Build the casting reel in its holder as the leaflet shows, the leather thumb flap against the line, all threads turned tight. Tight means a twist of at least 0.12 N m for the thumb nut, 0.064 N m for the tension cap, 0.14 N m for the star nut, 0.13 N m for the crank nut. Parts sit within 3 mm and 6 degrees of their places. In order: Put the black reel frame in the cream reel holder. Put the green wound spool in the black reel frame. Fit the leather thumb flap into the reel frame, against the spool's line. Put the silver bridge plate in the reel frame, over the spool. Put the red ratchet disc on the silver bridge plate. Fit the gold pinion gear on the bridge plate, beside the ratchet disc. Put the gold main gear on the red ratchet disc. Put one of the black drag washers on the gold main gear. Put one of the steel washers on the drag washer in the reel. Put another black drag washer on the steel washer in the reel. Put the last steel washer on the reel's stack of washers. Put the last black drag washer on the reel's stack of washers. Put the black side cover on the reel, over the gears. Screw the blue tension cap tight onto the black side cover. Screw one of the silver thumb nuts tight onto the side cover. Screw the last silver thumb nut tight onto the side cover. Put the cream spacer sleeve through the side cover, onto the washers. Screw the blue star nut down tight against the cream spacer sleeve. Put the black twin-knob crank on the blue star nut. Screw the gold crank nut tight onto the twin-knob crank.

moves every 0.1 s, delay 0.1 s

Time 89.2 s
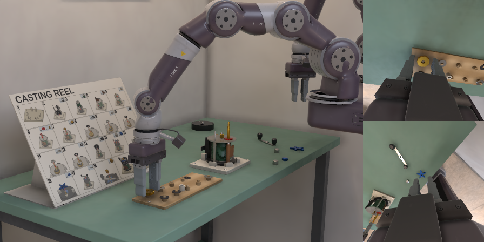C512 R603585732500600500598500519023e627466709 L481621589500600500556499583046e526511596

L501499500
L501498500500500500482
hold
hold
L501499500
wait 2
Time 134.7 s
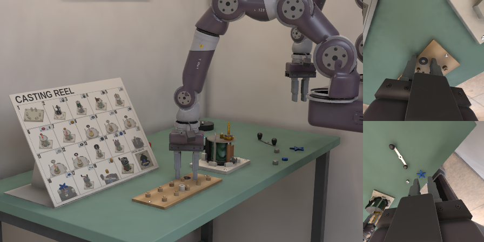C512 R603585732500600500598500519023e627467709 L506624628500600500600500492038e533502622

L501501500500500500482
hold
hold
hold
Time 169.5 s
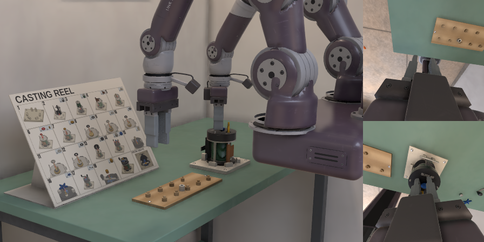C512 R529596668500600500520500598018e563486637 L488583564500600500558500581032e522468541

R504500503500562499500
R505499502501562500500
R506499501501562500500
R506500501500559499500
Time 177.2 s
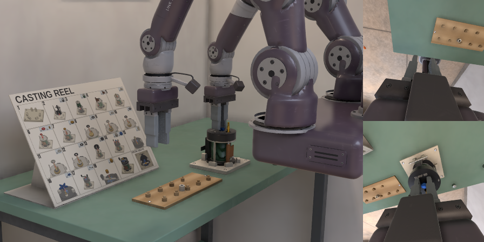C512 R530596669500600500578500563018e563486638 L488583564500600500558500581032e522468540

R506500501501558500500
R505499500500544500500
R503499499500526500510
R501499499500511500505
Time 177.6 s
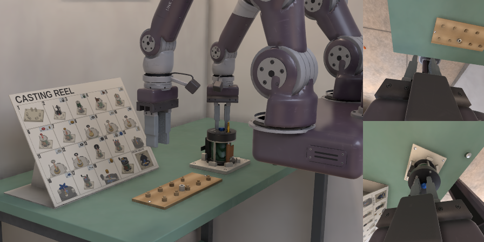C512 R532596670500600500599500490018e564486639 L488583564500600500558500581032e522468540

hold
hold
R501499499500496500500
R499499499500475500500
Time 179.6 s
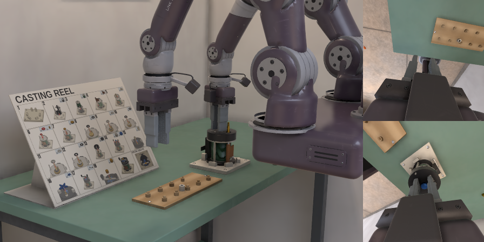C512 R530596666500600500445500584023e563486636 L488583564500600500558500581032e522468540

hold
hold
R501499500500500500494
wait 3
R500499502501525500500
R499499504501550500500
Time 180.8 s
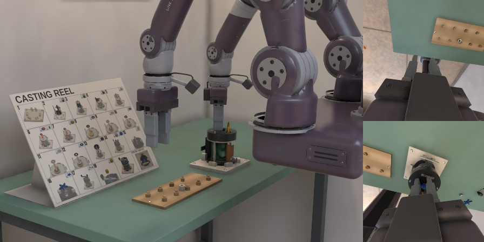C512 R529597668500600500520500598018e563486637 L488583564500600500558500581032e522468540

R504499503501563500500
R505499502501562500500
R506499501500561500500
R506499501500559499500
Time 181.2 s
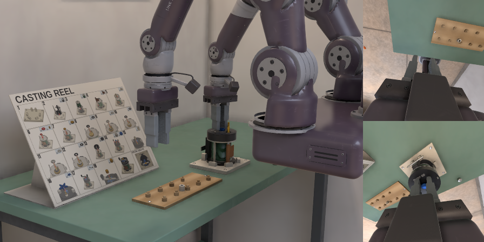C512 R531596670500600500589500545018e564486638 L488583564500600500558500581032e522468540

R504499500500544499500
R503499499500526500510
R502499499500511500505
R501499499500503500500
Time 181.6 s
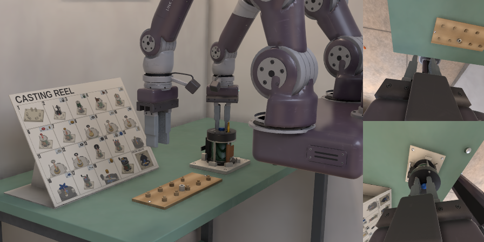C512 R532596670500600500598500482020e564486639 L488583564500600500558500581032e522468540

hold
R500499499500496500500
R498499499500475500500
R496499499500452501500
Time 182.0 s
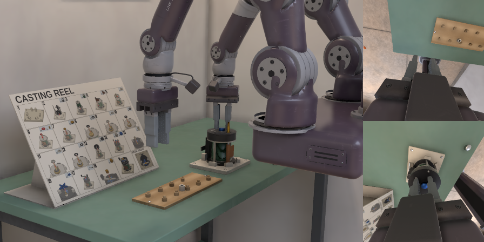C512 R532596670500600500598500481023e564486639 L488583564500600500558500581032e522468540

R496499498500440501500
R496499497500438500500
R496499496500437500500
R496499495500437501500
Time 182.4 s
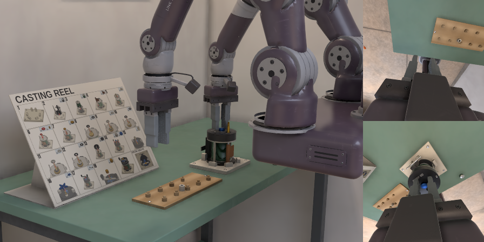C512 R531596670500600500584500555023e564486638 L488583564500600500558500581032e522468540

R498499495500439501500
R500499494500438500500
R501499494500438500500
R502499494500441500500
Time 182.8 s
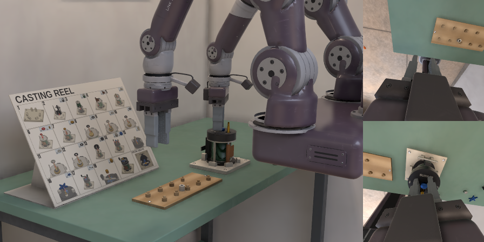C512 R529596668500600500508500600023e563486637 L488583564500600500558500581032e522468540

R502499496500457500500
R501499497500475500491
R501500498500489500500
hold
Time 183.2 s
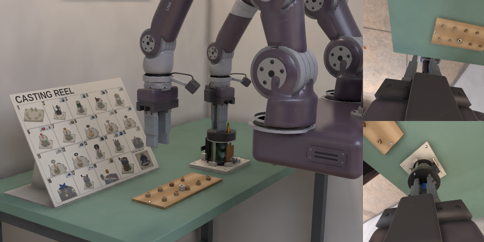C512 R530596666500600500448500585018e563486636 L488583564500600500558500581032e522468540

hold
R501499499499500500494
hold
hold
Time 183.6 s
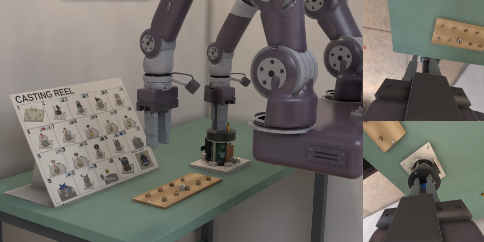C512 R530596666500600500445500583018e563486636 L488583564500600500558500581032e522468540

R500500502500525500500
R499500504501550500500
R500500505501561500500
R501499505500562500500
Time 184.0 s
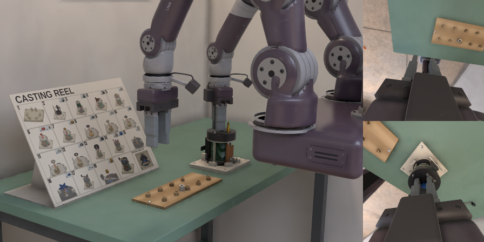C512 R529596667500600500477500597018e563486637 L488583564500600500558500581032e522468540

R502499505500562500500
R503499504500562500500
R504499503500562500500
R505499503500562499500
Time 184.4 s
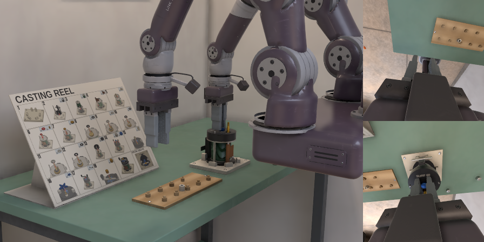C512 R530596669500600500561500579018e563487638 L488583564500600500558500581032e522468540

R505500502500562499500
R505500501501559499500
R505499499501544500500
R503499499501526500510
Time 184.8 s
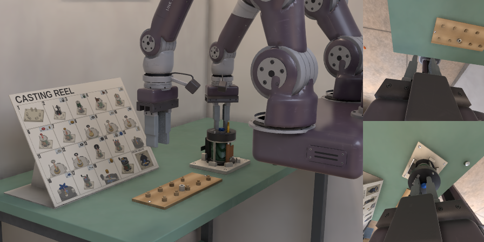C512 R532597670500600500600500504018e564486639 L488583564500600500558500581032e522468540

R502499499500511500505
hold
hold
R500499499500496500500
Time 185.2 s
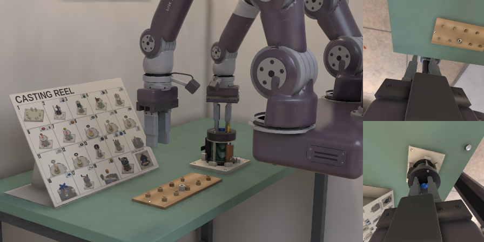C512 R532596670500600500598500480023e565486638 L488583564500600500558500581032e522468540

R498499499500475500500
R496500499500453500500
R496500499500441500500
R496499498500439501500
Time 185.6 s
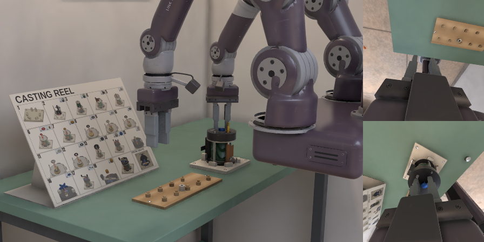C512 R531597670500600500599500514023e564486638 L488583564500600500558500581032e522468540

R496498496500438501500
R497499495500438501500
R498499494500438500500
R499499494500438500500
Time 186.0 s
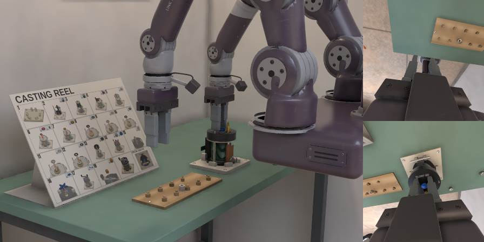C512 R530597669500600500551500586023e563487638 L488583564500600500558500581032e522468540

R501499494500438500500
R502499494500442500500
R502499495500456500500
R502499497500474500491
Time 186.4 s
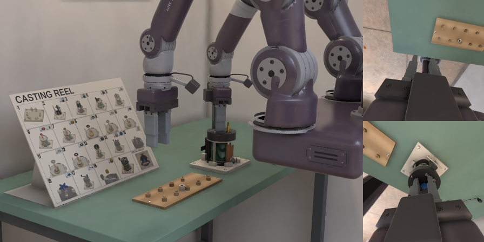C512 R529597667500600500467500594023e563486636 L488583564500600500558500581032e522468540

R501499498500489500500
hold
Re497499504
R501499500500500500494
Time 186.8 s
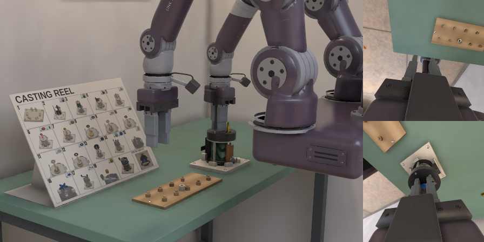C512 R530597666500600500445500583018e563486636 L488583564500600500558500581032e522468540

hold
hold
hold
R500499501500525500500
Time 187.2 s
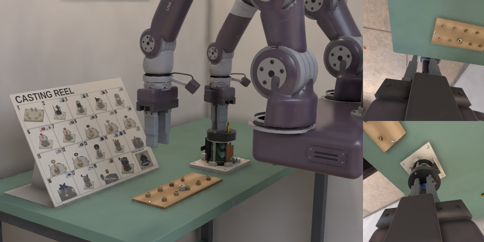C512 R530597666500600500445500583018e563485636 L488583564500600500558500581032e522468540

R499499503500550500500
R500499505500561500500
R501499505500562500500
R502499504500562500500
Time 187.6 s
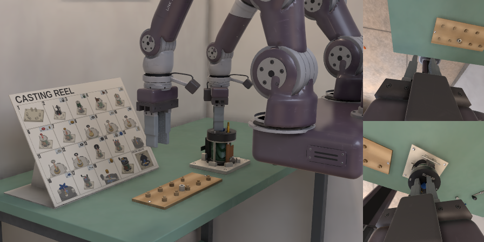C512 R529597668500600500510500600018e563486637 L488583564500600500558500581032e522468540

R503500504500562499500
R505500503500561499500
R505499503501562500500
R506499502501562500500
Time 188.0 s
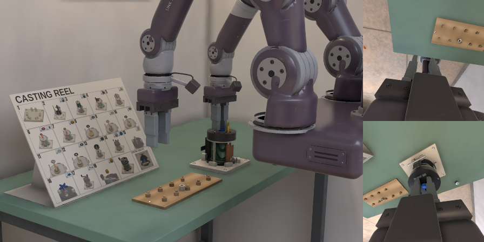C512 R530597670500600500584500555018e563487638 L488583564500600500558500581032e522468540

R506499500500559499500
R505500499500543499500
R503500499500525500510
R502499499500511500505
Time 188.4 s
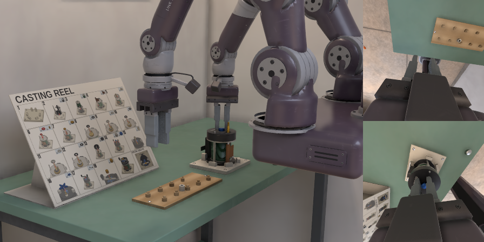C512 R532597670500600500599500485018e564486639 L488583564500600500558500581032e522468540

hold
hold
R500499499500495500500
R498499499500475500500
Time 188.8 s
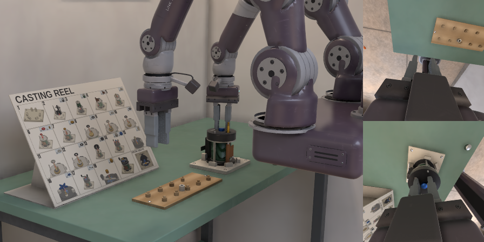C512 R532597670500600500598500480023e564486639 L488583564500600500558500581032e522468540

R496499499500453500500
R496499498500440500500
R496499497500439501500
R496499496500438501500
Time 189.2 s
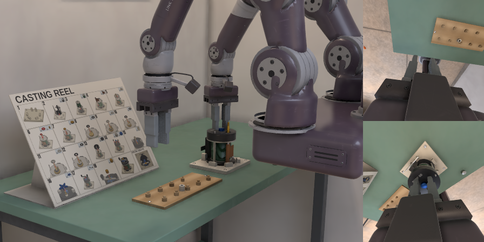C512 R531597670500600500589500545023e564486638 L488583564500600500558500581032e522468540

R497499495500437501500
R498499495500438500500
R499500494500439500500
R501500494500439500500
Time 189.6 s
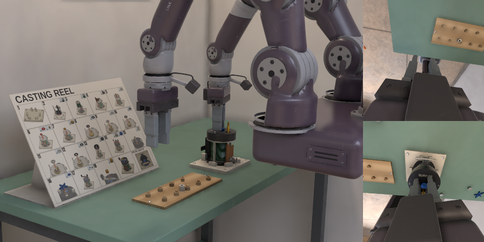C512 R529597668500600500520500598023e563486637 L488583564500600500558500581032e522468540

R502499494500441501500
R502498496500457501500
R501499497500475500491
R501499499500489500500
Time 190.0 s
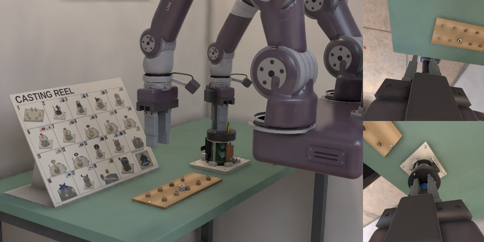C512 R530597666500600500450500587023e563486636 L488583564500600500558500581032e522468540

R501499499500496500500
hold
R500499499500500500495
hold
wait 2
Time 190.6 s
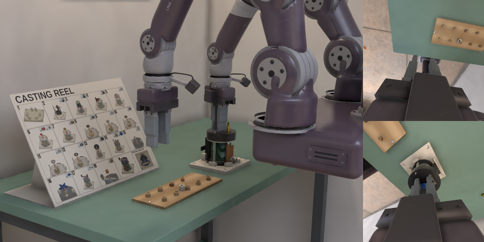C512 R530597666500600500445500583018e563486636 L488583564500600500558500581032e522468540

R500499502500525500500
R499500504500550500500
R500500505500561500500
R501499504500562499500
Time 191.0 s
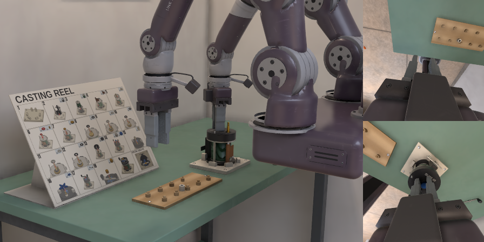C512 R529597667500600500487500599018e563486637 L488583564500600500558500581032e522468540

R502499504500562499500
R503499504500563500500
R504500504501563500500
R505500503501562499500
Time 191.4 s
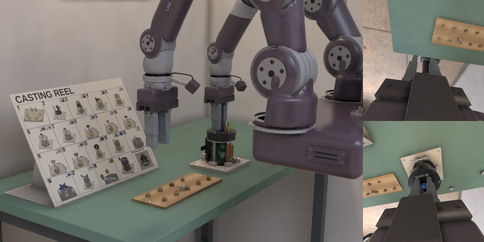C512 R530597669500600500570500571018e563487638 L488583564500600500558500581032e522468540

R506499501500561499500
R506499500500559500500
R505500500500543500500
R503499500500525500510
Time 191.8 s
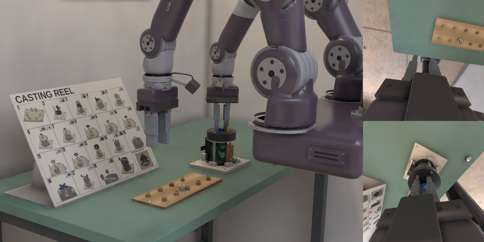C512 R532597670499600500600501495018e564486638 L488583564500600500558500581032e522468540

R502499499500511499505
hold
hold
R500499500500496500500
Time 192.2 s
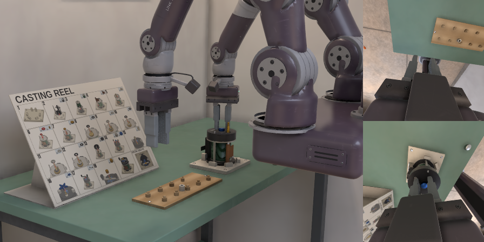C512 R532597670500600500598500480023e564486639 L488583564500600500558500581032e522468540

R498499500500475501500
R497499499500452501500
R496499498500441501500
R496499497500439500500
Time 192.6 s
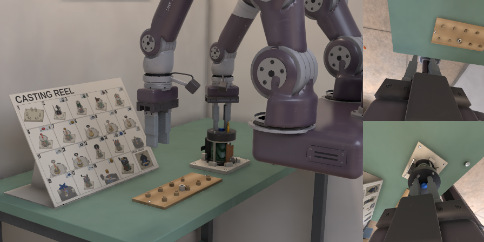C512 R531597670500600500597500525023e564486639 L488583564500600500558500581032e522468540

R496499496500438500500
R497499495500438501500
R498499494500438501500
R499499494500439500500
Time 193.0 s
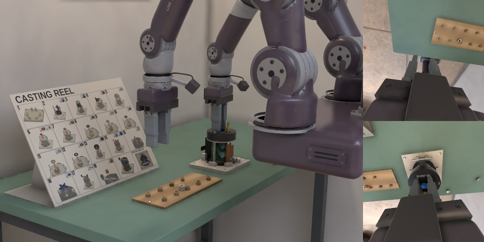C512 R530597668500600500541500591023e563487638 L488583564500600500558500581032e522468540

R501499494500438500500
R502499494500440501500
R502499495500457501500
R501500497500475500491
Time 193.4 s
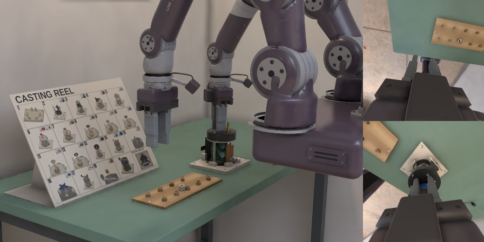C512 R530597666500600500458500591023e563486636 L488583564500600500558500581032e522468540

R501500499500489500500
hold
hold
R501499499500500500494
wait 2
R500499501500522500500
